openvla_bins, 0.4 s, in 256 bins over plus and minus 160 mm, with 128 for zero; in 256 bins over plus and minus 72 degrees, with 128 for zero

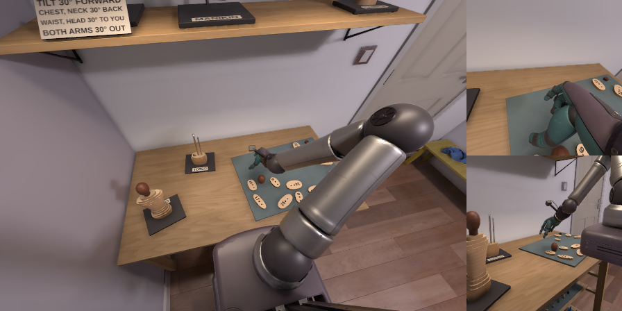R 102 27 870, -43 42 80, 36 -73 58, 49, tips 16 3 124, 15 91 126, 6 44 74, -10 40 66, -21 39 59. Base. Camera 806, 0 -62 -79

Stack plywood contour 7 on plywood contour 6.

197 152 120 128 145 149 132 128 128 128 128 128 128 128 128 128 128 128 128 128 128 128 128 128 128
